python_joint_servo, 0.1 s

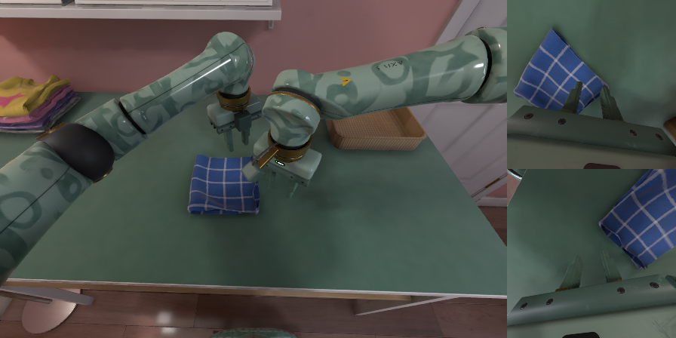R joints 114 22 -108 112 -110 88 -86, 430 -59 77, 1 0 -100, 53 85 0, 35. L joints 84 9 -66 74 114 -132 -42, 567 40 76, 1 0 -100, 53 -85 0, 34. Torso joints 250. Base. Head 0 52. Camera 179 0 458, 62 0 -78, 0 -100 0
right.servo_j([1.987, 0.388, -1.880, 1.959, -1.927, 1.536, -1.501])
right.gripper.move(0.035)
left.servo_j([1.459, 0.158, -1.145, 1.291, 1.985, -2.297, -0.730])
left.gripper.move(0.034)
torso.move(0.250)
base.move(0.000, 0.000, 0.000)
head.move(-0.001, 0.901)

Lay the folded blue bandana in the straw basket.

right.servo_j([1.991, 0.406, -1.870, 1.955, -1.925, 1.555, -1.427])
left.servo_j([1.465, 0.219, -1.135, 1.329, 2.029, -2.323, -0.624])
left.gripper.move(0.038)
